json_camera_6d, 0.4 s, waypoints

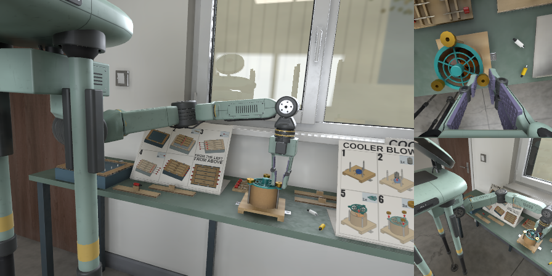R 243 142 825, -6 98 16, 89 13 -44, 23. Base. Camera 1114, 6 -99 -16
{"arm": {"position": [0.243, 0.142, 0.825], "rotation": [0.458, -0.121, 0.881, 0.887, 0.125, -0.444], "gripper": 0.023}, "base": [0.000, 0.000, 0.000]}

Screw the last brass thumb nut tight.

{"arm": {"position": [0.242, 0.142, 0.825], "rotation": [0.991, 0.039, 0.128, 0.120, 0.168, -0.978], "gripper": 0.015}, "base": [0.000, 0.000, 0.000]}
